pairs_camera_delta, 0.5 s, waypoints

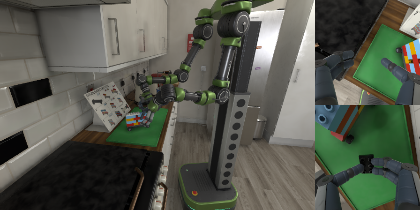R -97 45 1189, -15 95 26, -88 -25 41, 15, tips 0 -16 129, 12 16 131, -12 16 131. L -89 96 881, -57 81 16, -23 -35 91, 60, tips 0 39 137, 12 -38 138, -12 -38 138. Base. Camera 1460, 0 -94 -35

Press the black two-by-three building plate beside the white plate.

R: position x=+3 y=-30 z=-65 rotation rx=-3.6 ry=+20.4 rz=+3.2 grip=-15 thumb thumb_x=+0 thumb_y=+12 thumb_z=-8 index index_x=+0 index_y=-10 index_z=-5 middle middle_x=+0 middle_y=-9 middle_z=-4 | L: position x=-1 y=+0 z=+0 grip=+1 thumb thumb_x=+0 thumb_y=+0 thumb_z=+0 index index_x=+0 index_y=+0 index_z=+0 middle middle_x=+0 middle_y=+0 middle_z=+0 | base forward=+0 left=+0 turn_left=+0.0
